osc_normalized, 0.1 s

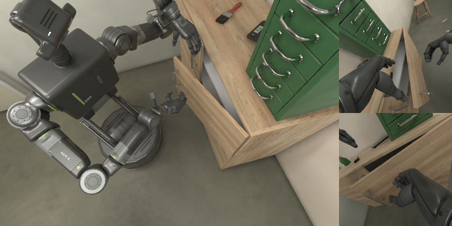R 355 257 117, -54 72 -44, 83 55 -12, 33, tips 15 23 124, 21 71 125, 4 71 125, -12 72 122, -28 74 109. L 313 402 274, 0 0 -100, -100 0 0, 96, tips 15 12 123, 21 -106 124, 4 -106 125, -13 -107 122, -28 -104 102. Camera 694 -83 830, -37 29 -88, 78 61 -12

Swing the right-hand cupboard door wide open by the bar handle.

[-0.104, 0.089, -0.081, 0.115, 0.038, -0.011, 0.32, 0.000, 0.000, 0.000, 0.000, 0.000, 0.000, 0.000, 0.000, 0.000, 0.000, 0.000, 0.000, 0.000, 0.000, 0.000, 0.000, 0.000, 0.000, 0.000, 0.000, 0.000, -1.00, 0.000, 0.000, 0.000, 0.000, 0.000, 0.000, 0.000, 0.000, 0.000, 0.000, 0.000, 0.000, 0.000, 0.000, 0.000]
